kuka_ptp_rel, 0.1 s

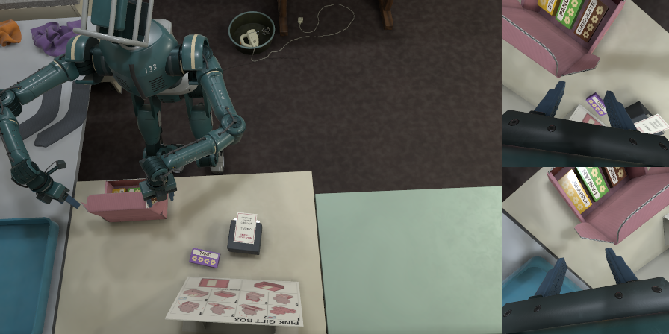R joints 109 40 -101 76 107 -79 54, 578 -212 246, 18 21 -96, 29 92 25, 64. L joints 89 28 -69 81 82 -96 77, 562 114 243, 19 -16 -97, -41 88 -23, 64. Torso joints 366. Base. Camera 928 513 1512, -36 -7 -93, -4 100 -5

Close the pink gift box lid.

R: PTP_REL {A1 -1.07, A2 -1.90, A3 0.49, A4 -4.59, A5 1.85, A6 -1.25, A7 0.40}
L: PTP_REL {A1 -0.12, A2 -1.01, A3 0.57, A4 -3.66, A5 1.09, A6 -0.24, A7 0.37}
